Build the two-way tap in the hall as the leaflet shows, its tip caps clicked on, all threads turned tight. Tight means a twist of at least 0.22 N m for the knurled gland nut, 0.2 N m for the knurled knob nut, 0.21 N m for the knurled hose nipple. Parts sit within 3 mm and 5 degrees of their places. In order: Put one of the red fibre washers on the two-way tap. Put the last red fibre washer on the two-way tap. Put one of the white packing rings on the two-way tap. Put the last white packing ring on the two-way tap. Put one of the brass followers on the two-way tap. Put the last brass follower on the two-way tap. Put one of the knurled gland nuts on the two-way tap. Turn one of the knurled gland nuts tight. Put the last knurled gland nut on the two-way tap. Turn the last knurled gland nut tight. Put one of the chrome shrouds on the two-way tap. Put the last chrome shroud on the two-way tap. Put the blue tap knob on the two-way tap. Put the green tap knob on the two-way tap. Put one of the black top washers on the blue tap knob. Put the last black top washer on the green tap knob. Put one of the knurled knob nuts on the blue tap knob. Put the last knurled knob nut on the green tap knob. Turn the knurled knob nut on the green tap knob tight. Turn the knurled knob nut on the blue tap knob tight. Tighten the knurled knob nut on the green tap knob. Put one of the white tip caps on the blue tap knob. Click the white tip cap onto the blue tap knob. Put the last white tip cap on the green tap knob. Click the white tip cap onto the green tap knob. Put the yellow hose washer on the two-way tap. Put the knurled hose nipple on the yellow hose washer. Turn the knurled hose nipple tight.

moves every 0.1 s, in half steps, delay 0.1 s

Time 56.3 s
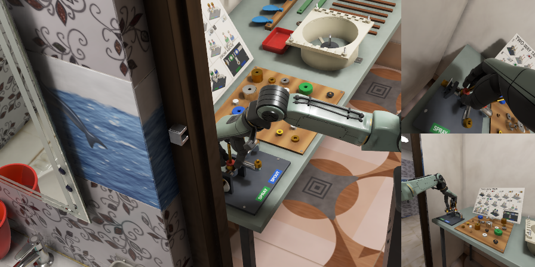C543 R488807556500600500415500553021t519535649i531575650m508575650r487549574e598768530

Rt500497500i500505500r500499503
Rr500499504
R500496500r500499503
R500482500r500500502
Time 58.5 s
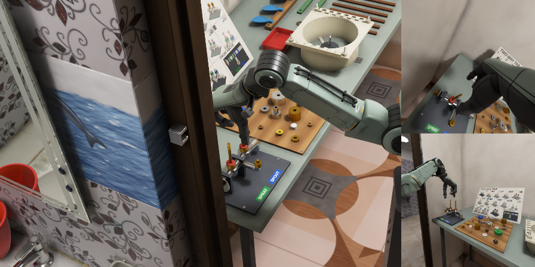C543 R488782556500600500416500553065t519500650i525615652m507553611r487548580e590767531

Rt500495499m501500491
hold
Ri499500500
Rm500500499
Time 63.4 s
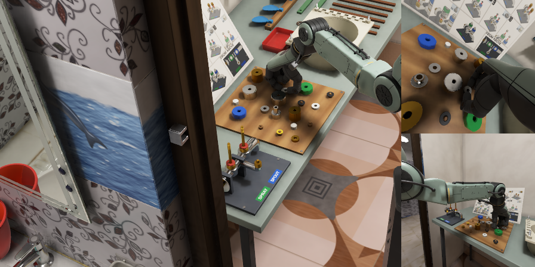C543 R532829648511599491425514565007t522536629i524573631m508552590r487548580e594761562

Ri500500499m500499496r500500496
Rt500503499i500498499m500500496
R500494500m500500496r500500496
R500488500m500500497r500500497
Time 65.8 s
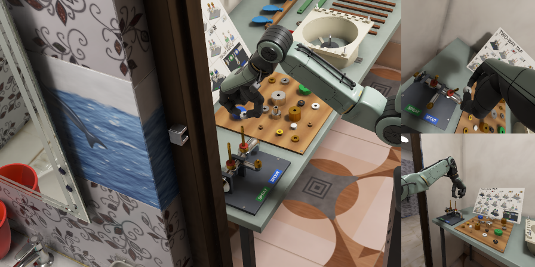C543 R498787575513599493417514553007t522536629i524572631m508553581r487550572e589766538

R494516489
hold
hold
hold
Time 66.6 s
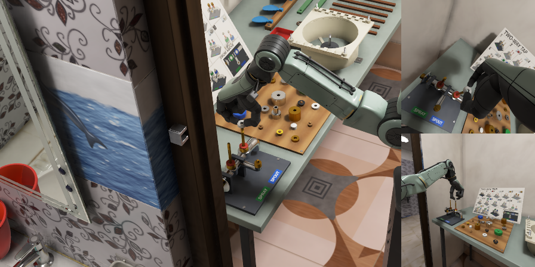C543 R497790572512599492417515553007t522536629i524572631m508553581r487550572e590766537

R502504499
R500506500
R500508500
R500506500
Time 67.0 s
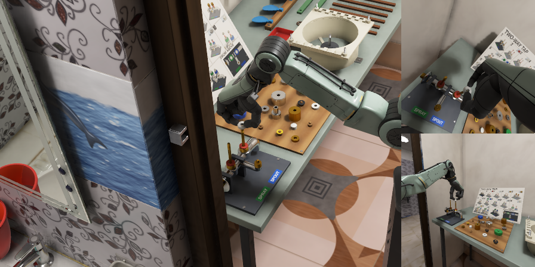C543 R497791572512599492417515553007t522536629i524572631m508553581r487550572e590766536

R500504500
hold
hold
hold
R500516500
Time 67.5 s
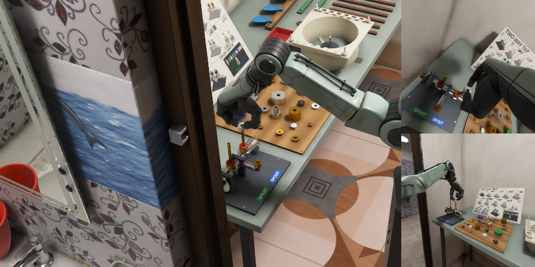C543 R497792572512599492417515553007t522536629i524572631m508553581r487550572e591767536

R500534500
R500546500
R500550500
R500546500
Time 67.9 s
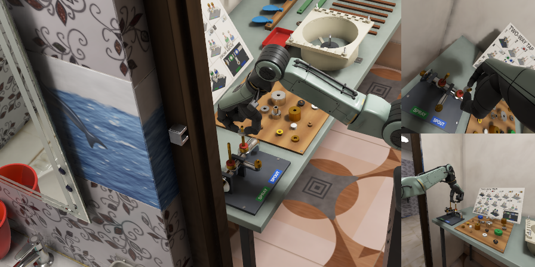C543 R497798572513599492417515553007t522536629i524572631m508553581r487550572e593767535

R502540499
R502528499
R500516500
R500508500
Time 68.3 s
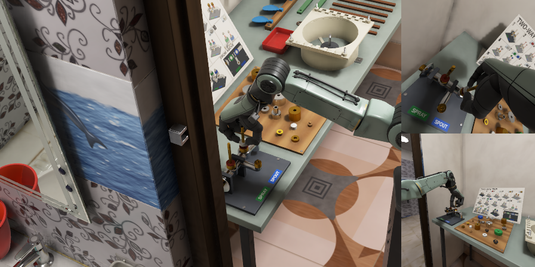C543 R497807572513599492417515553007t522536629i524572631m508553581r487550572e595768534

hold
hold
hold
Rt500501500i500499500
Rt500499500i500501500
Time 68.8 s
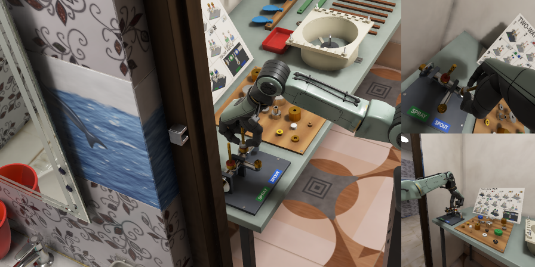C543 R497808572512599492417515553007t522536629i524572631m508553581r487550572e596768534

hold
Rt500499500i500501500
Rt500498500i500502500
Rt500497500i499505500m500500502r500500502
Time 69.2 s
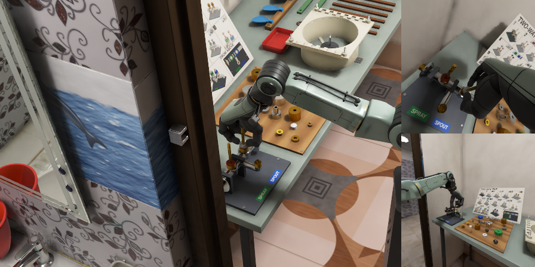C543 R497808572512599492417515553009t522535629i524574631m508553581r487550572e596768534

Rt500495500i499507500m500500505r500499505
Rt500497500m500500506r500499506
Rt501499500m500500505r500499505
R500498500t500501500m500500504
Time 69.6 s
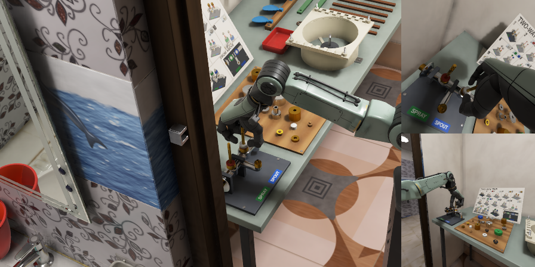C543 R497808572512599492417515553017t522531629i523581631m508553587r487548578e596768534

R500482500t500501500r500500502
R500462500
R501440502
R504426505
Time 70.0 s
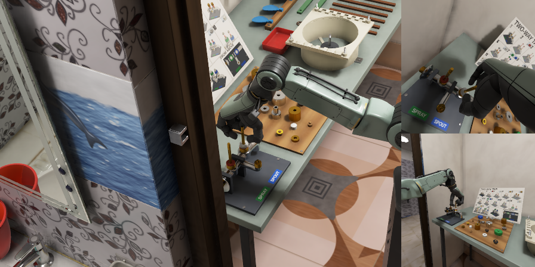C543 R497800572512599492416514553016t522531629i523581631m508552589r487548580e594767535

R520430520500510500500
R540444537499522498500
R552476551499528498500
R560508558499532498500
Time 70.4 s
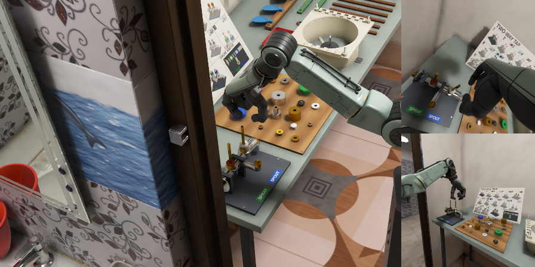C543 R503788578511599491423514562016t522532629i523581631m508552589r487548580e593767537

R560524558499534498500
R555526554502536499500
R551526549502536499500
R550526548502534499500
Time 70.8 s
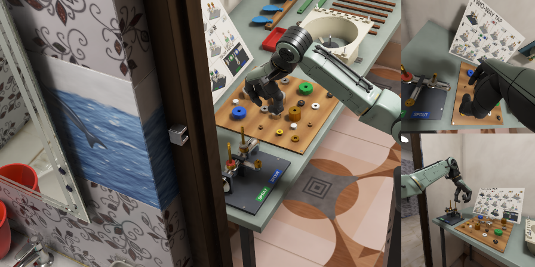C543 R517794591508599487445515582016t522532629i523581631m508552589r487548580e600768536

R549526546502534499500
R549526546502534499500
R547526547502534499500
R548526544502534499500
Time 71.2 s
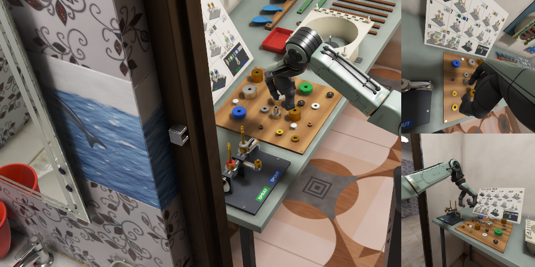C543 R527799600505599486465515592016t522532629i523581631m508552589r487548580e603769535

R548526544502534499500
R549526546502534499500
R551528549502534499500
R554528552502534499500
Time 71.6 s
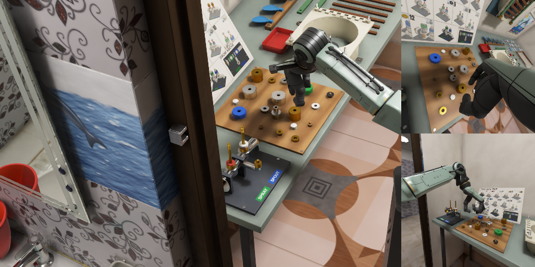C543 R537805611501599485491515598016t522532629i523581631m508552589r487548580e605769535

R559532556502534499500
R558536554500532500500
R548544544502526499500
R534550532502518499500
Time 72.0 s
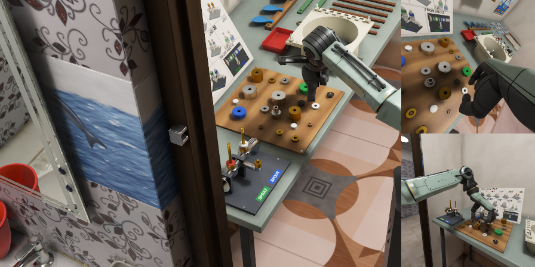C543 R551814624497599485518515597016t522532629i523581631m508552589r487548580e606769537

R517548517502508499500
R506538505
R503520500
hold
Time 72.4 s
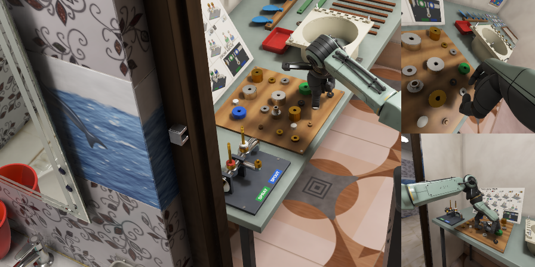C543 R553822626497599485521515597016t522532629i523581631m508552589r487548580e606769537

R500500500
hold
R500502500
R500512500
R500520500
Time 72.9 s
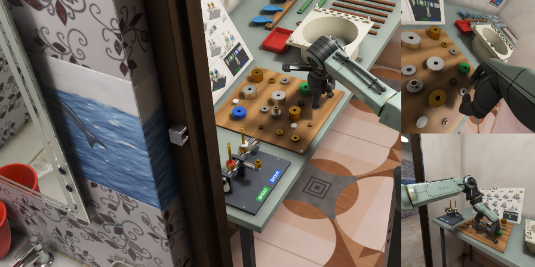C543 R553823626497599486521515597016t522532629i523581631m508552589r487548580e606769537

R500524500
R500524500
R500518500
R500510500
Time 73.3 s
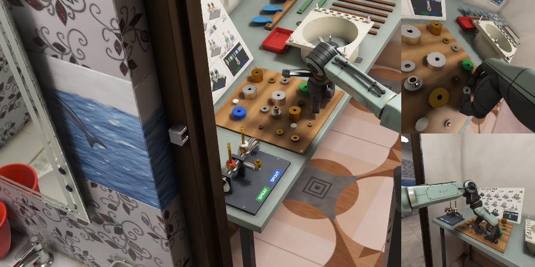C543 R553828626497599485521515597016t522532629i523581631m508552589r487548580e606769537

R500506500
hold
R499504498
Ri500501501
Rt500502500i500499501
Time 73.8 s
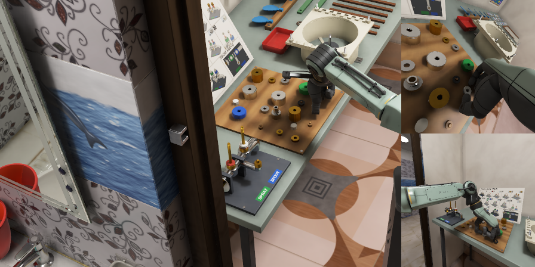C543 R553829626497599486521514597015t522532629i523580630m508552589r487548580e606769537

R499502498t500505500i500496501
hold
R499502498i501495500
Rt500502500i501495500
Ri501495500
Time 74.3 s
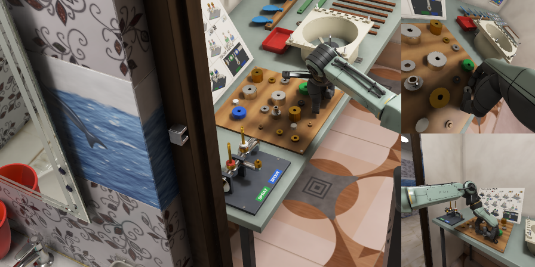C543 R553829626497599486521514597008t522536629i524575630m508552589r487548580e606769537

Rt500502499i500495500
Rt500499499i500499499
Rt500501499i500499499m500500497r500500497
Rt501503499i501498499m500500496r500500496
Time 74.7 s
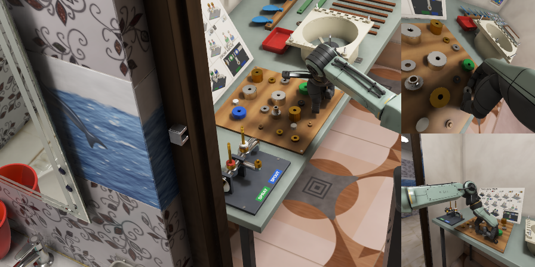C543 R553829626497599486521515597008t522536629i524572630m508552589r487548580e606769537

Rm500500496
R500496500i500497499m500500496r500500497
R500490500t500503499m500500496r500501497
R500482500r500501497
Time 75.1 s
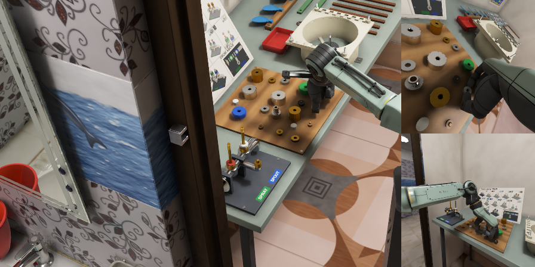C543 R553828626497599486521515597007t523536629i524572630m508553584r487549575e606769537

R498472497
R489452488500496500500
R478434477500492500500
R459436458500482500500
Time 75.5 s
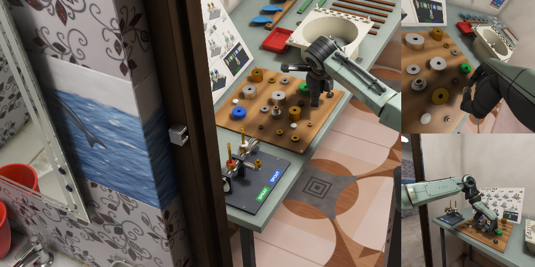C543 R551820624497599486519514597007t522536629i524572630m508553582r487549572e606769536

R443446443499474498500
R437450435497468500500
R437454435498464501500
R438458436498464501500
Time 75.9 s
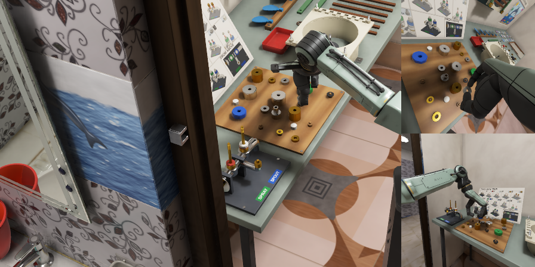C543 R539807612500599486499514599007t522536629i524572630m508553582r487549572e606769535

R440458440498464501500
R443460443497464500500
R444462444497464500500
R444462444498464501500
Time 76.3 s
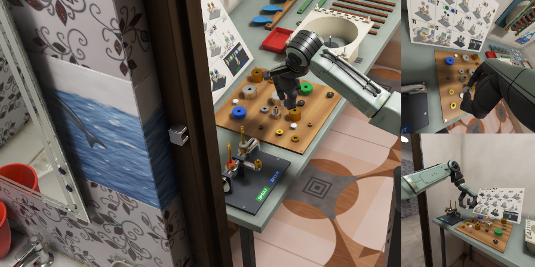C543 R527798598505599487472514595007t522536629i524572630m508553582r487549572e604769534

R446464443498464501500
R444468442498464501500
R442472441498464501500
R439476438498466501500
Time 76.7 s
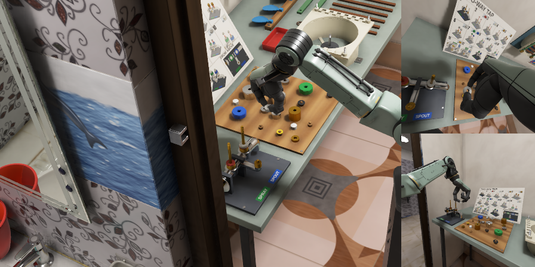C543 R513790584509599489444514582007t522536629i524572630m508553582r487549572e598768535

R437480435498466501500
R435486432497464500500
R432492428497466500500
R431496427498470501500
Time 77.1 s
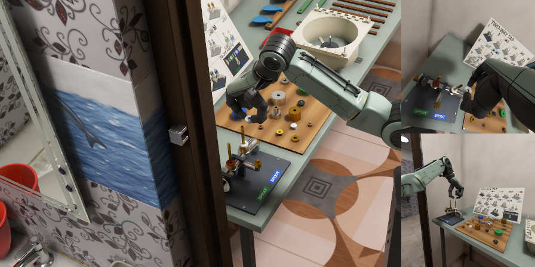C543 R499786568512599491425515564007t522536629i524572630m508553582r487549572e589766535

R436500433500474503500
R454512452498484501500
R477522475498492501500
R491514492
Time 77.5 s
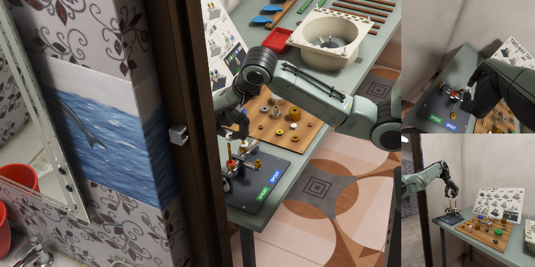C543 R488789558513599492417515553007t522536629i524572630m508553582r487549572e584765534

hold
hold
hold
R497504500
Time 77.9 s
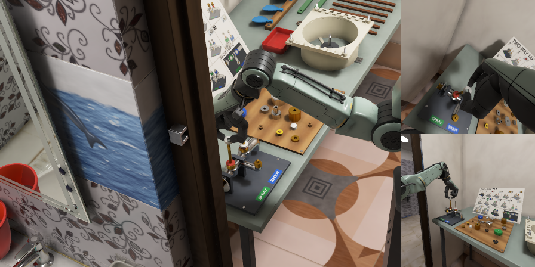C543 R488789557512599492416515553007t522536629i524572630m508553582r487549572e585765534

R497508500
R499508498
R500506500
R500506500
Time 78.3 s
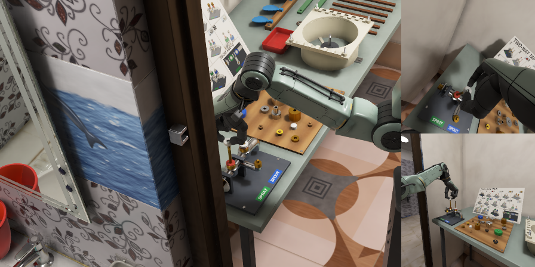C543 R488791557512599492416515553007t522536629i524572630m508553582r487549572e585765533

R500506500
hold
hold
hold
R500516500
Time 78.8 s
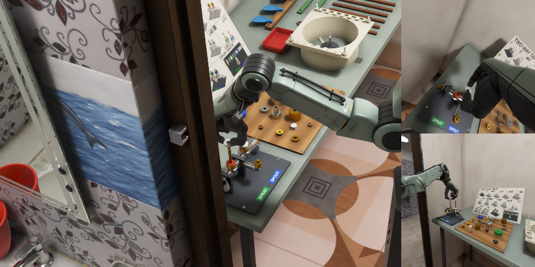C543 R488792557512599492416515553007t522536629i524572630m508553582r487549572e585765533

R500534500
R503546500
R503552500
R500548500
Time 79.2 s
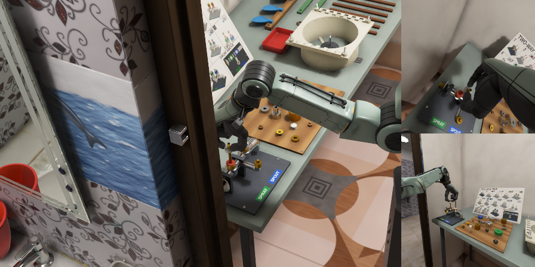C543 R488800557513599492417515553007t522536629i524572630m508553582r487549572e588766533

R500538500
R502528499
R500518500
R500508500
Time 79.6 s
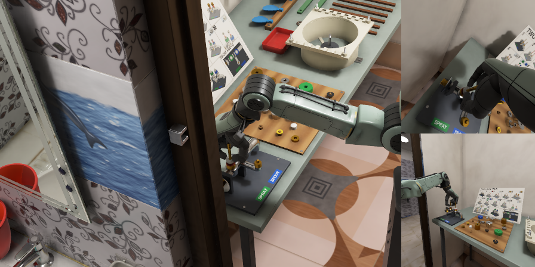C543 R488808557513599492416515553007t522536629i524572630m508553582r487549572e590767532

hold
hold
hold
Rt500502499i500499499
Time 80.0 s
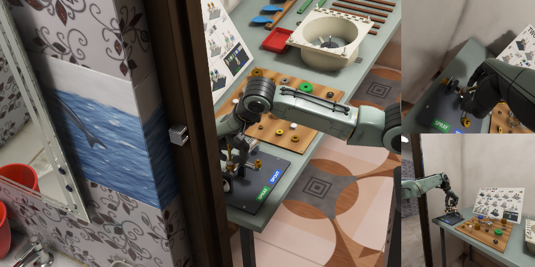C543 R488808557512599492416515553007t522536629i524572630m508553582r487549572e590767532

Rt500499500i500499500
Ri500501500
Rt500499500
Rt500498500i500503500m500500501r500500501
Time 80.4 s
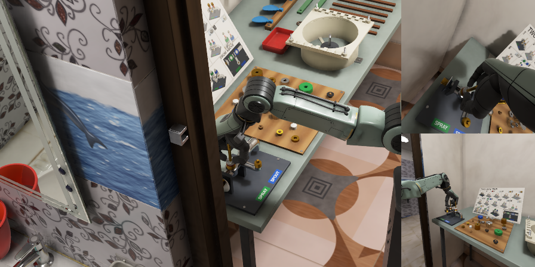C543 R488808557512599492416515553008t522536629i524572630m508553582r487549572e590767532

Rt500496500i499507500m500500504r500499504
Rt500496500i499507500m500500506r500499505
Rt500498500i499505500m500500505r500499505
Rm500500503r500500503
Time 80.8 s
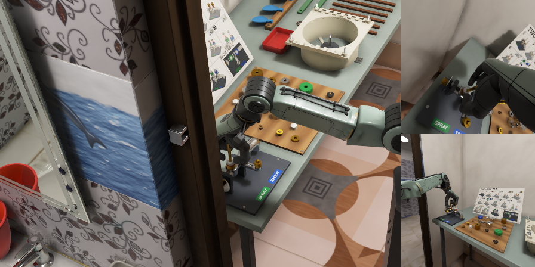C543 R488808557512599492416515553015t522532629i523579630m508552586r487548576e590767532

Rm500500502r500500502
R500490500
R500470500
R501446502
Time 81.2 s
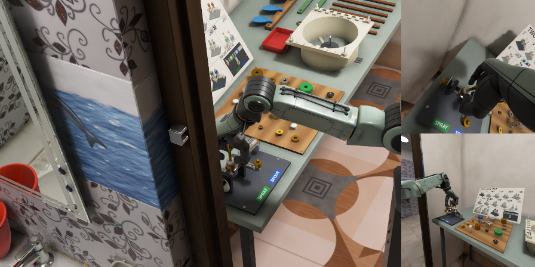C543 R488806557512599492416515553016t522531629i523581630m508552589r487548579e590767532

R502426503
R508426521500502500500
R518438551500506497500
R525464578500510497500
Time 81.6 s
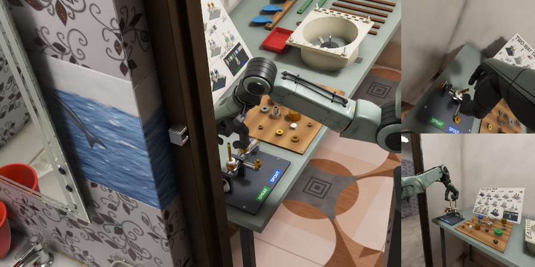C543 R488793559511599492417514554016t522531629i523581630m508552589r487548579e587766534

R532494593500512500500
R535514601500514500500
R535522601500516500500
R534526599500516500500
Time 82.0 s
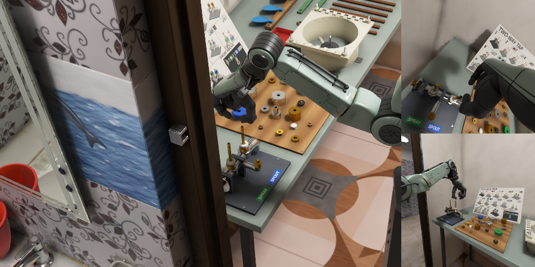C543 R496791582511599490423515562016t522531629i523581630m508552589r487548579e587765540

R535528598502516499500
R532528598502518499500
R532528598503518500500
R535528598503518500500
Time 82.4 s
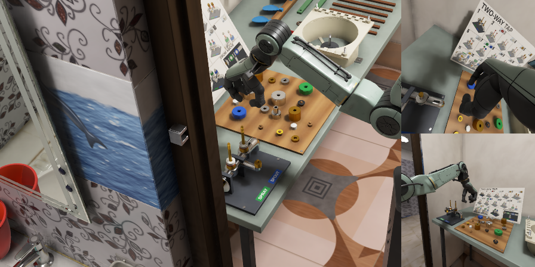C543 R503796601510599488431516570016t522531629i523581630m508552589r487548579e588765545

R535530598503520500500
R534528599503518500500
R532528598502518499500
R532530598502518499500
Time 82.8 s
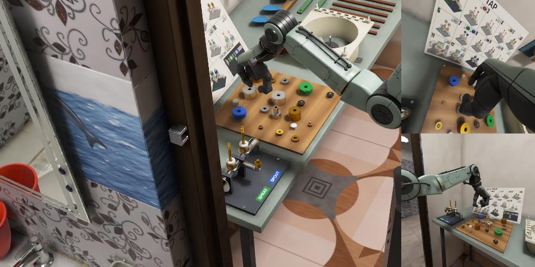C543 R511803626509599487443515580016t522531629i523581630m508552589r487548579e587762555

R534530599503516500500
R534528599503514500500
R532528598503514500500
R530534587503512500500
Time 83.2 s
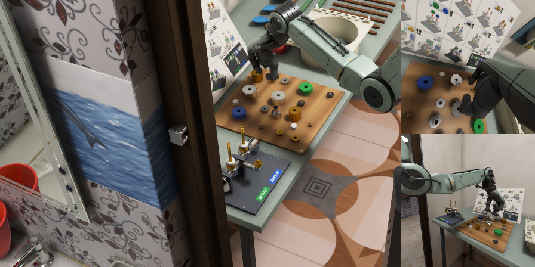C543 R518809645507599486452516586016t522531629i523581630m508552589r487548579e586759563

R523546568503510500500
R514550542
R506544518
R499530506
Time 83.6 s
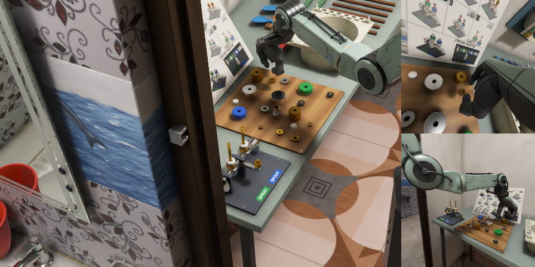C543 R523820661506599486458516589016t522531629i523581630m508552589r487548579e584754573

hold
R499502498
hold
hold
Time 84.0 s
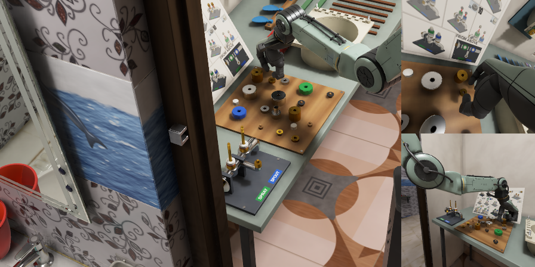C543 R523822662506599487458515589016t522531629i523581630m508552589r487548579e584754573

R500512500t500501500
R502522499
R502526499
R501524502
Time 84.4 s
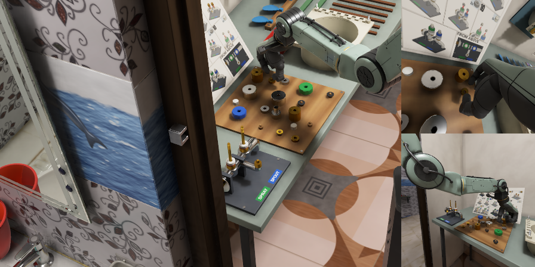C543 R523826661506599487458515589016t522532629i523581630m508552589r487548579e584754573

R501518502
R500510500
R502506499
hold
